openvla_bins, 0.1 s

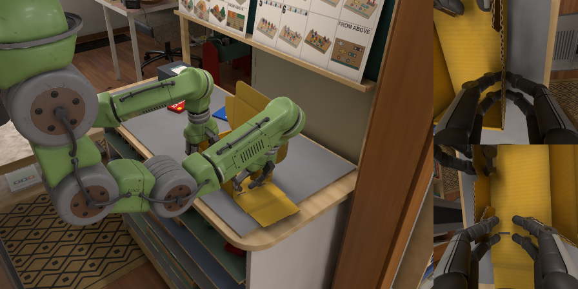R 70 99 1048, -32 63 71, 85 -14 51, 22, tips 18 -18 147, 18 19 147, -18 19 146, -18 -18 146. L -34 50 1126, 8 80 59, -86 35 -36, 0, tips 19 4 145, 18 -8 146, -18 -7 146, -18 5 145. Base. Camera 718, -2 -83 -56

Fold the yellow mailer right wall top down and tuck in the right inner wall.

139 130 122 135 136 119 45 128 128 128 128 128 128 128 128 128 128 128 128 128 128 128 128 128 128 0 128 128 128 128 128 128 128 128 128 128 128 128 128 128 128
